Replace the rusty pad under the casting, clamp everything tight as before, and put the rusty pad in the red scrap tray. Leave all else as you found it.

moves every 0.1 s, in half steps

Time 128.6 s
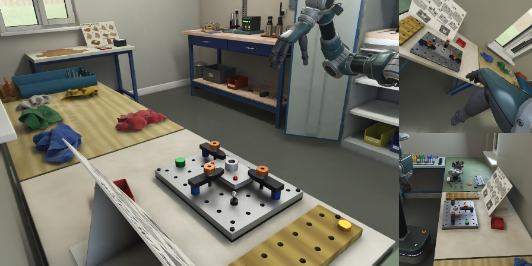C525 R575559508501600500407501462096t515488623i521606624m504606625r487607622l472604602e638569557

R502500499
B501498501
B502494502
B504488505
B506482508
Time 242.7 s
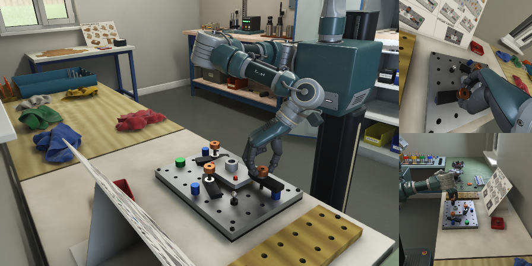C525 R537609423500600500400500495024t514527624i524566625m505566625r490543556l478542551e507537478

R501498502500610500500e541494452
R501500502502600499500e530504464
R505500503503576497500e561432470
R505500503500556500500e592384472
R504498502498532501500e570420483
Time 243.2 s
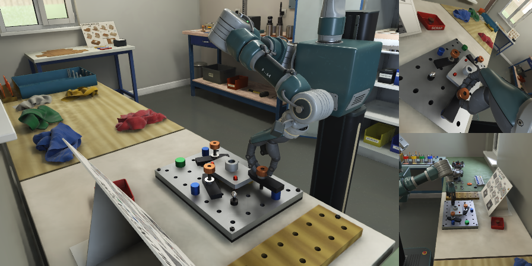C525 R536609423499600500433499574023t510528624i524565625m506567625r490543556l478542551e523523468

Rt509527490m500485494
R503498503500502497500
hold
Rt509522493i497489497m499488495
R504498502500500500500t503508498i499496499m500495498
Rt500499500i500501500m500501500
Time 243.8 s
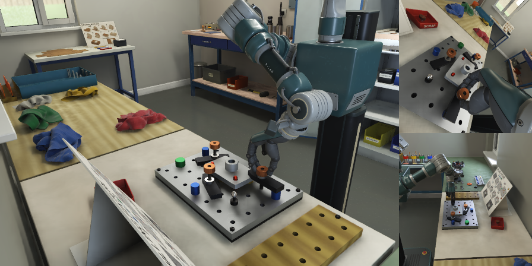C525 R536609423499600500438499578025t510527624i525566625m506567625r490543556l478542551e526519467

Rt500499500i500501500m500501500
Rt500498500i500501500m500501500
R501498502t500498500i500501500m500502500
R501498502t501494500i500504500m500505500r500499501l500500501
R503488500t503494501i499508500m500506500r500498504l500499504
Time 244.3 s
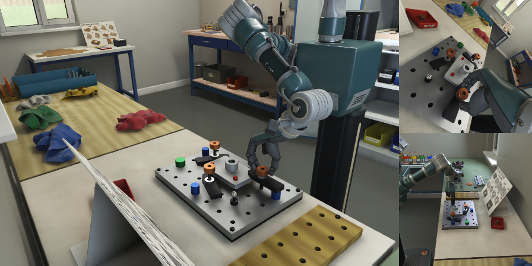C525 R537608423500600500437500578034t510522624i525571625m506572626r490543556l478542551e526519467

R501476502500498500500t504495501i499506500m500504500l500499503e491498508
R496458501500480500500i499502500r500498506l501498505e473504520
R489446499500454500500t502499500r500500504l501500503e455512533
R482454500500428500500r500500504l500500503e447516542
R476472499500410503500t501500500r500500502l500500502e456494550
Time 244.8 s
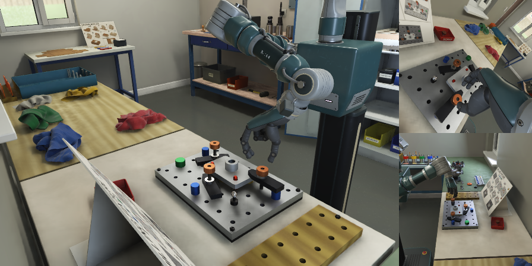C525 R534598423500600500412500548041t514519625i524574625m506575626r490541563l478540557e518520474

R475486498500398503500r500500502
R476490497501396502500r500500502l501500501
R475496498501396502500l501500501
R475498498500396500500r500499501
R475498498500396500500l500499501
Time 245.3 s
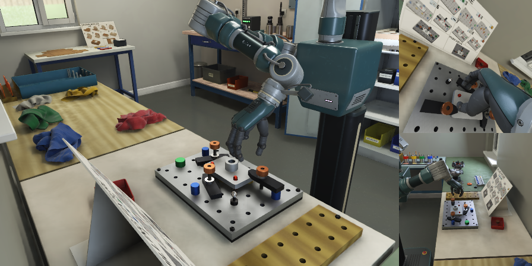C525 R527597422500600501410500456041t515519625i524574625m506575626r490540566l479540559e505519493

R473498499501398502500e445526606
R473500499500400503500e456530603
R476500497500400500500e464534593
R479500497500410500500e474534574
R479500497500424500500e481530555
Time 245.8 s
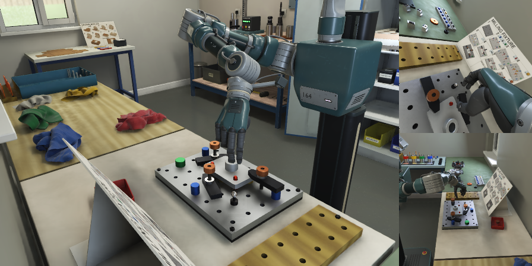C525 R520596422499600500476500403041t515519625i524574625m506575626r490540566l478539559e495526518

R482500497500430500500e486532536
R483500496500430500500
R483500496500430500500e480562514
R483500499500430500500
R482500500500426500500
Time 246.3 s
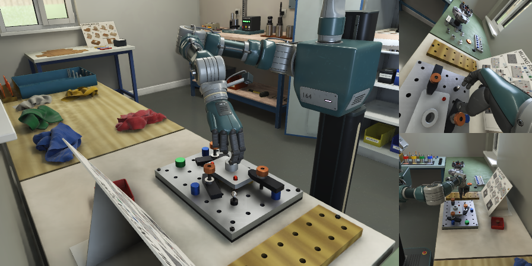C525 R515596421500600500538500407041t515519625i524574625m506575626r490540566l478539559e490538523

R483500499501420502500
R483502499501414502500
R479502497501404502500e506538430
R477504498500398500500e515526412
R478506495500396500500e524520398
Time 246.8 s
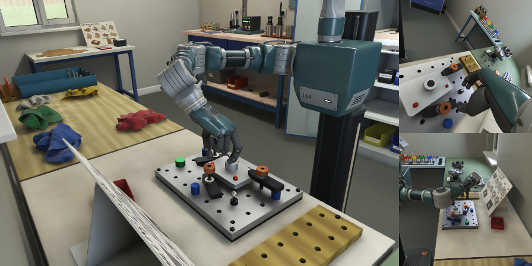C525 R509597420500600500594500467041t515519625i524574625m506575626r490540566l478539559e491550508

R479518497501398502500e533516396
R480536498501408502500
R486554499503428503500
R492568499501460504500
R498570501
